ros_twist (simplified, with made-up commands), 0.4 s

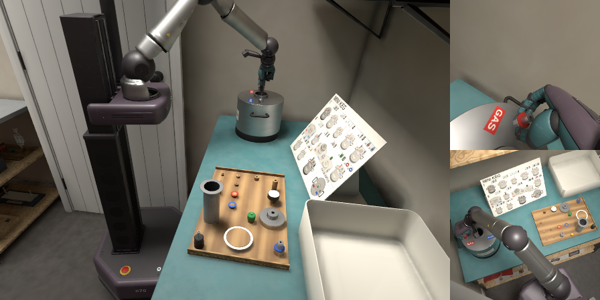R 582 280 993, -1 -1 -100, 24 97 -1, 21, tips 14 26 124, 24 62 126, 6 63 125, -10 40 58, -21 41 53. Base. Camera 286 -992 1394, 9 85 -51, 100 -8 4

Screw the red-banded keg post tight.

twist: {linear: {x: -0.001, y: -0.001, z: -0.003}, angular: {x: -0.01, y: 0.00, z: -1.60}}
gripper: {position: 0.006}
thumb: {thumb_x: 0.000, thumb_y: 0.004, thumb_z: -0.003}
index: {index_x: -0.001, index_y: -0.002, index_z: 0.000}
middle: {middle_x: 0.000, middle_y: 0.000, middle_z: 0.001}
ring: {ring_x: -0.002, ring_y: 0.004, ring_z: -0.003}
little: {little_x: -0.001, little_y: 0.002, little_z: -0.005}
cmd_vel: {linear: {x: 0.000, y: 0.000}, angular: {z: 0.000}}
